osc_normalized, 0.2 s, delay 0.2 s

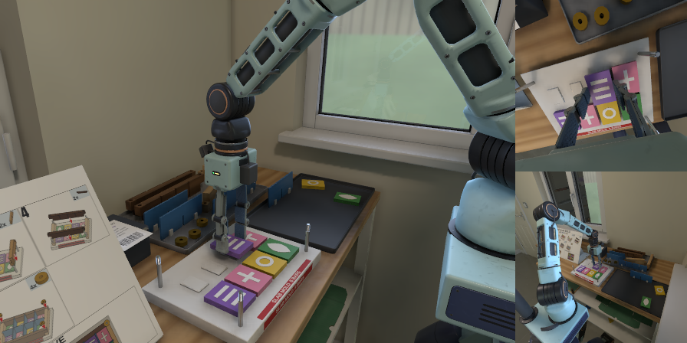R 489 119 851, -1 1 -100, -3 -100 -1, 53. Base. Camera 128 668 1237, 45 -82 -35, -87 -49 2

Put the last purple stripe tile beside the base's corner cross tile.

[0.002, 0.006, -0.026, -0.068, -0.003, -0.001, 0.32, 0.000, 0.000, 0.000]
